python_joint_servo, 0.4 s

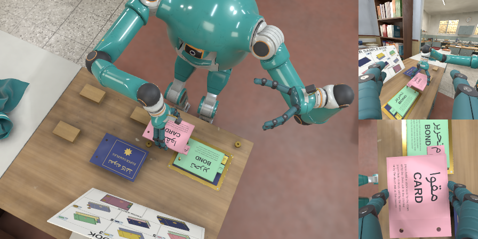R joints 102 35 -45 94 -95 97 -103, 502 42 72, -1 32 -95, 100 -1 -1, 113, tips 0 -66 146, 12 64 147, -12 64 147. L joints 45 55 55 123 -61 84 -99, 393 294 316, 48 -87 -7, -88 -48 1, 126, tips 0 75 145, 12 -74 147, -12 -74 147. Torso joints 365. Base. Camera 904 202 1127, -40 -13 -91, -40 91 5
right.servo_j([1.780, 0.619, -0.787, 1.643, -1.657, 1.696, -1.793])
right.gripper.move(0.113)
right.move_thumb(0.000, -0.066, 0.146)
right.move_index(0.012, 0.064, 0.147)
right.move_middle(-0.012, 0.064, 0.147)
left.servo_j([0.778, 0.960, 0.961, 2.138, -1.068, 1.464, -1.732])
left.gripper.move(0.126)
left.move_thumb(0.000, 0.075, 0.145)
left.move_index(0.012, -0.074, 0.147)
left.move_middle(-0.012, -0.074, 0.147)
torso.move(0.365)
base.move(0.000, 0.000, 0.000)

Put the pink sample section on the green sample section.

right.servo_j([1.910, 0.396, -0.868, 1.338, -1.725, 1.631, -1.833])
right.gripper.move(0.099)
right.move_thumb(0.000, -0.049, 0.148)
right.move_index(0.012, 0.052, 0.149)
right.move_middle(-0.012, 0.050, 0.149)
